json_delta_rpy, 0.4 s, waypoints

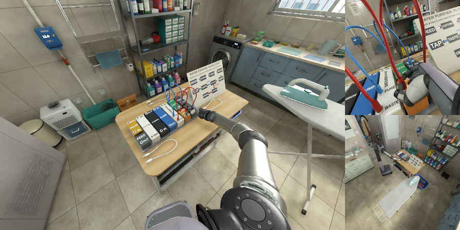R 635 -281 874, 30 86 -41, 94 -34 -1, 2, tips 14 28 90, 16 48 91, 6 38 53, -8 36 47. Base. Head -18 48. Camera 126 -27 1464, 64 -21 -74, -31 -95 0

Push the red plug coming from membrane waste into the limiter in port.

{"arm": {"position": {"x": -0.5, "y": 1.2, "z": -17.1}, "rotation": {"roll": 2.0, "pitch": -0.6, "yaw": 0.0}, "grip": 0.00, "thumb": {"thumb_x": 2.5, "thumb_y": 16.4, "thumb_z": -8.9}, "index": {"index_x": 3.2, "index_y": -16.0, "index_z": -10.9}, "middle": {"middle_x": 0.0, "middle_y": 0.0, "middle_z": -0.1}, "ring": {"ring_x": 0.0, "ring_y": -0.2, "ring_z": 0.2}}, "base": {"forward": 0.0, "left": -0.1, "turn_left": 0.0}, "head": {"pan": -0.1, "tilt": 0.0}}
